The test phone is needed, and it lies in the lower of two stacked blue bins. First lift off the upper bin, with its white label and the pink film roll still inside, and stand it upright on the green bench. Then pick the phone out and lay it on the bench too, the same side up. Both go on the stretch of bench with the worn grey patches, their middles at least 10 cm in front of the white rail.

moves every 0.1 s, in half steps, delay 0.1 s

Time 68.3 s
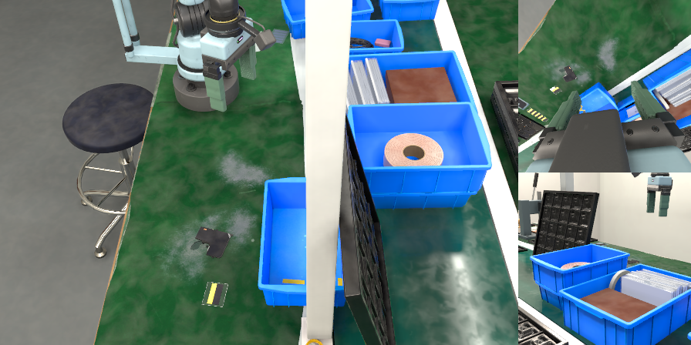C547 R479673465501600497550502587094

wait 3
R500500500500498500460
R506502501499492498460
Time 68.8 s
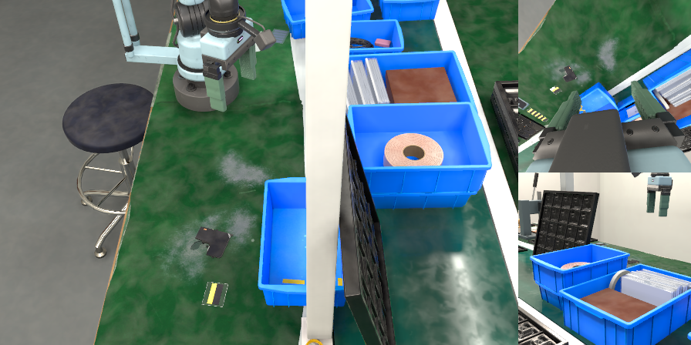C547 R479673465501600497550502587094

R513502501498484497460
R521504503498472494460
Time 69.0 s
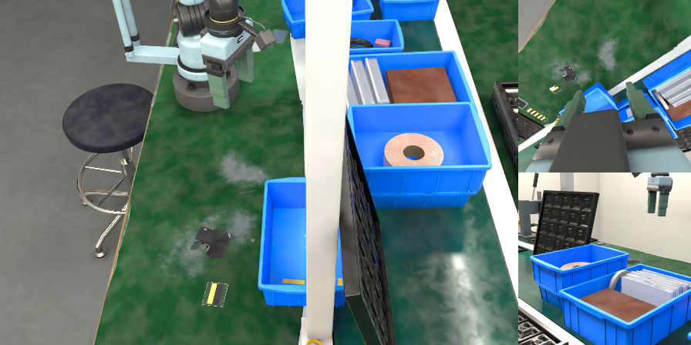C547 R479673465501600496548502587069

R528504506497462492469
R538508506493450490500
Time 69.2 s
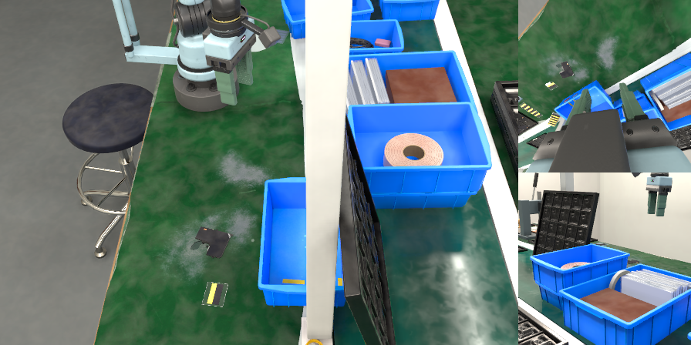C547 R481673465503600496541502591054

R546508508491440487500
R549510508488434486500
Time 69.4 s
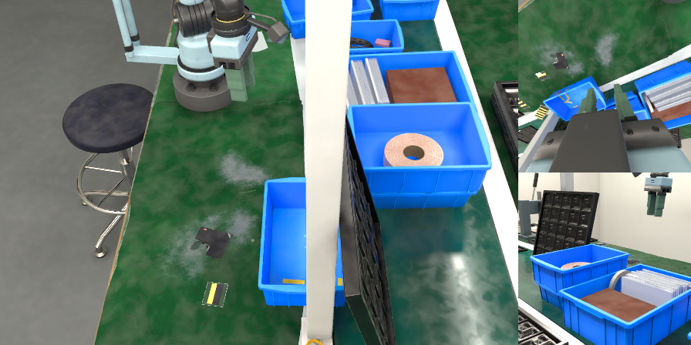C547 R484674466507600495527503596027

R550508507487432487500
R552510509485430488500
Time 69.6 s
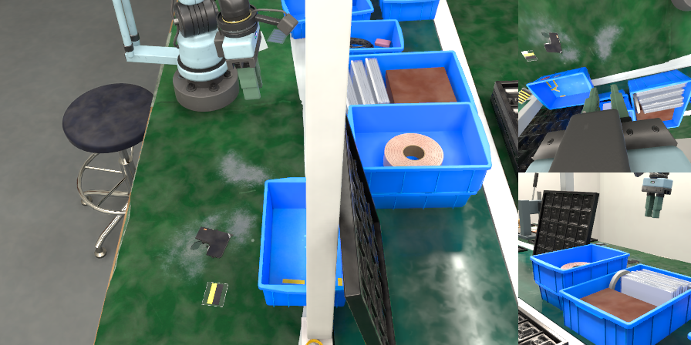C547 R489675467513599494506506600024

R552508509483430489500
R550508510482432491500
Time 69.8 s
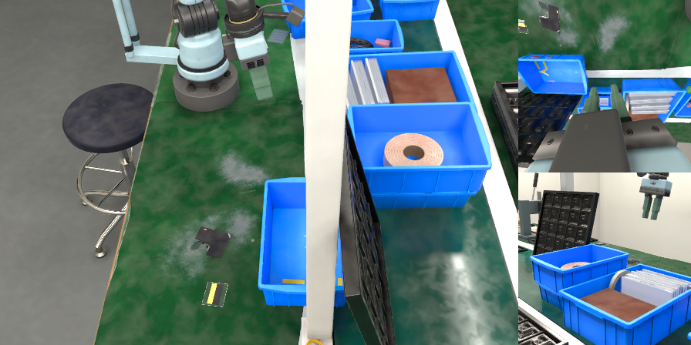C547 R494676468518598492483511598024

R550508507481434489500
R550510507479432490500
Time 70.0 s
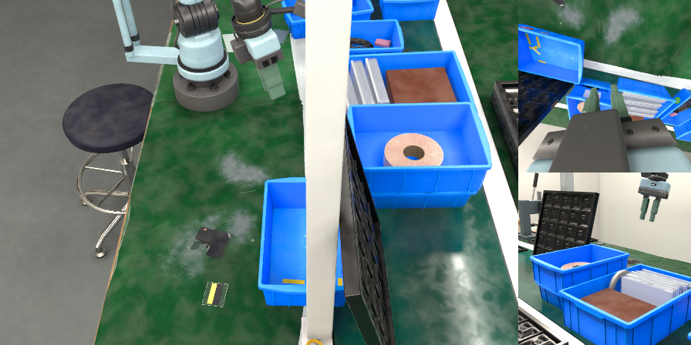C547 R499676469523597491462517591024

R550508507477432491500
R552508509473434492500
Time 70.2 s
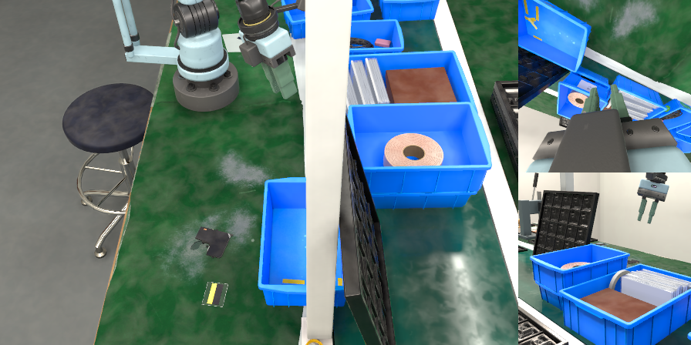C547 R503677469528595491444524579024

R552508509473434492500
R550508510471436493500
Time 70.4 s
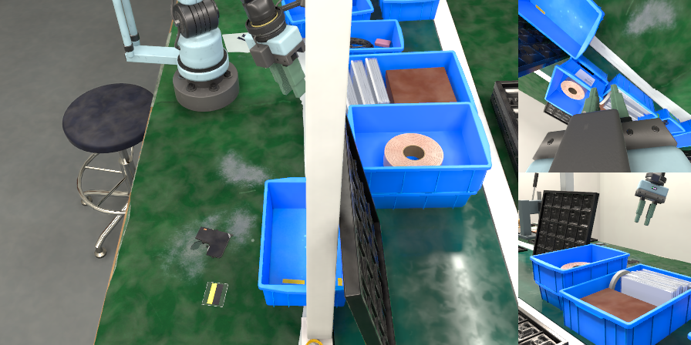C547 R508678470533594489429532562024

R549508508471436495500
R550508510470436494500
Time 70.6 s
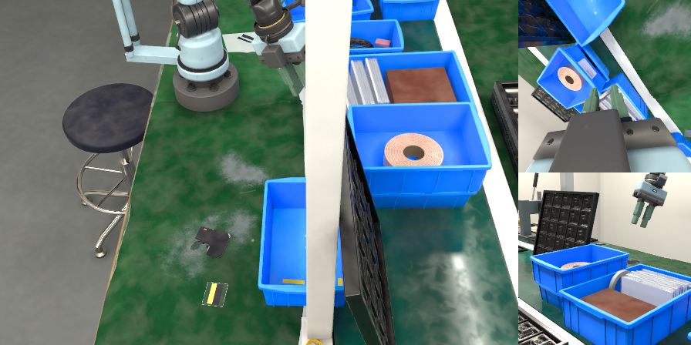C547 R513679471538592488418539542024

R549508508468436495500
R549508508466438496500
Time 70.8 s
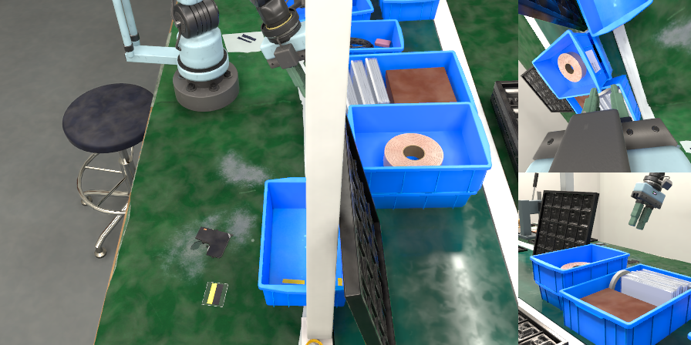C547 R518680472542590488412543520024

R550508510465438497500
R549508508465438497500
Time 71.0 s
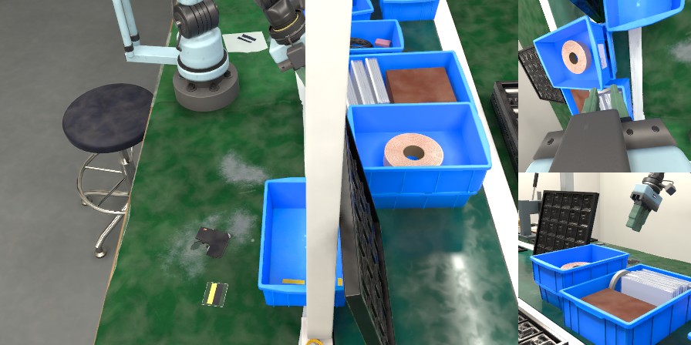C547 R523680473546588487411546496024

R550508507463438498500
R550508507463440498500
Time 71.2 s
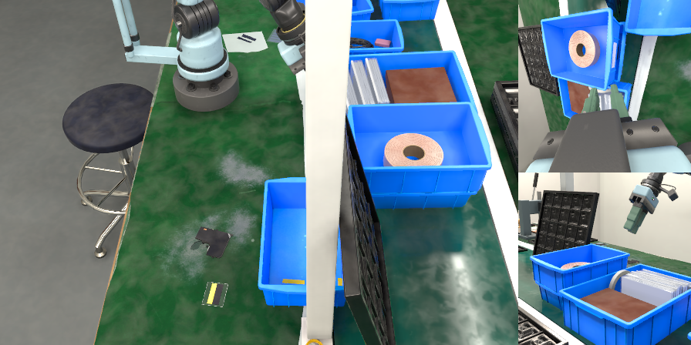C547 R527681474549586486415545473024

R550508510461442499500
R550508510460442500500
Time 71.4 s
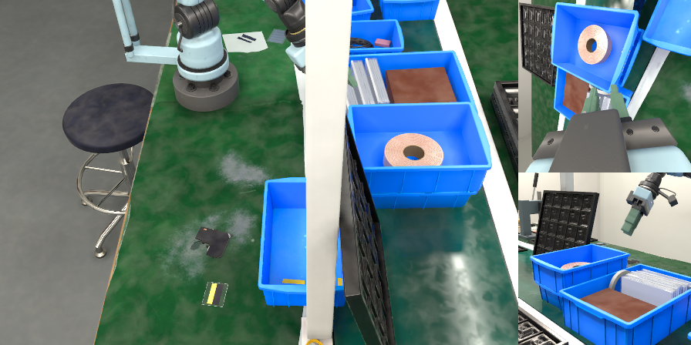C547 R532682474552584486422540451024

R547508510460442500500
R549508508458442502500
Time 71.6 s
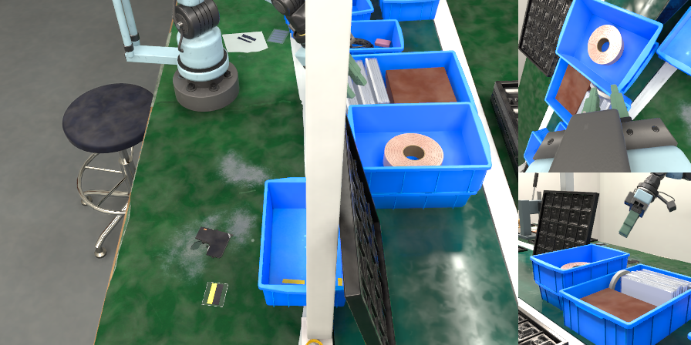C547 R537683475555582485434532432024

R549508508458442502500
R549508508456444503500
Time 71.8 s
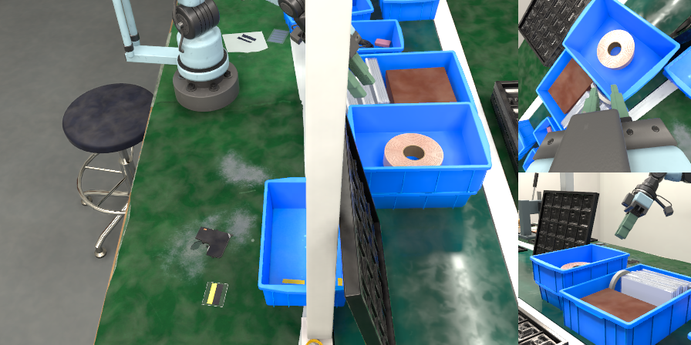C547 R542684476558580485448522417024

R547508510458446502500
R543508510461452502500
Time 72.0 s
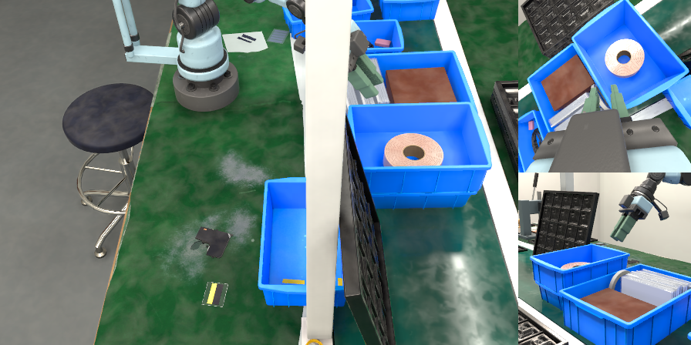C547 R547685477560579485465509407024

R536506507465458502500
R525504505475470502500
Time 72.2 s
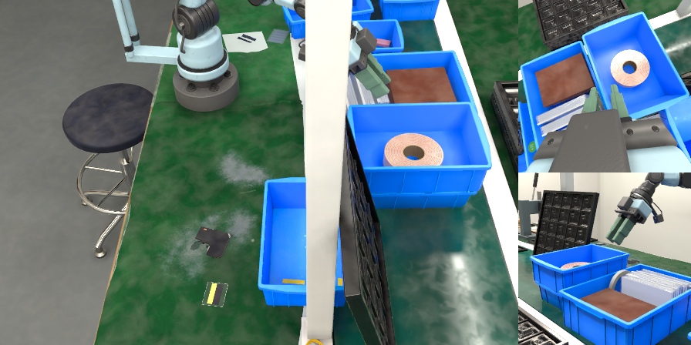C547 R551685478562577484481496402024

R516502502484482501500
R508502502493492500500
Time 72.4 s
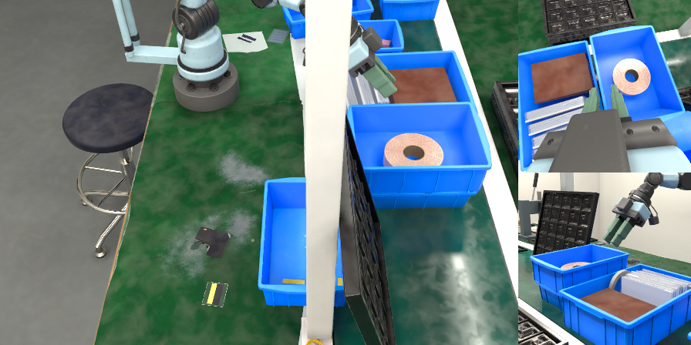C547 R554686478563576484492486401024

hold
hold
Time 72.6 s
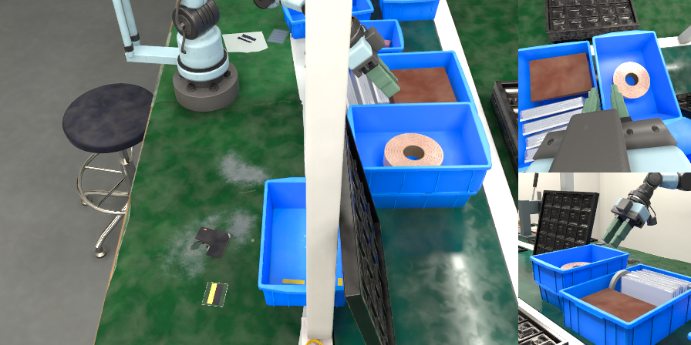C547 R555686479564575484496483402024

hold
R503506501502500499500
R509514503501498497500
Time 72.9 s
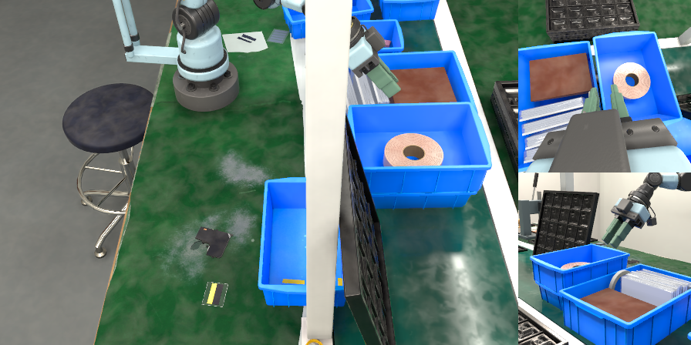C547 R555686479564575484496483402024

R519530504499498496500
R526542507499498496500
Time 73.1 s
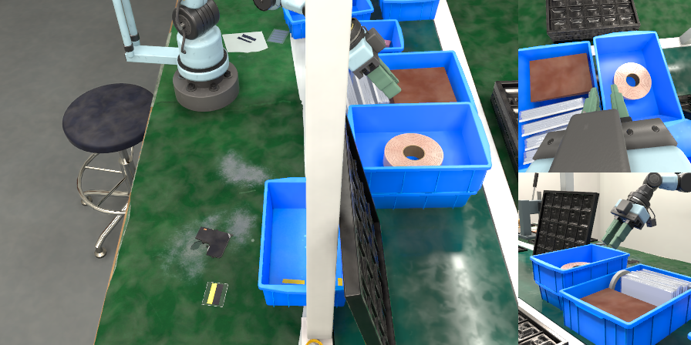C547 R555687479564575485496483402024

R527552501
R524556496501498497500
